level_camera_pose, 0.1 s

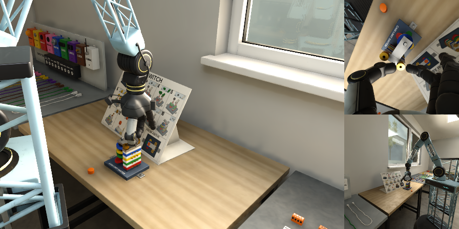R -104 520 889, 0 100 0, 18 0 98, 21, tips 0 -25 158, 30 102 173, 0 20 160, -30 107 171. Camera 636, 1 43 90, 100 -3 0
R474630472500600500518500598021t500500500i500500500m500500500r500500500

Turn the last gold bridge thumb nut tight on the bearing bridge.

R474630472500600500498500600022t500501500i500516490m500501500r500514490
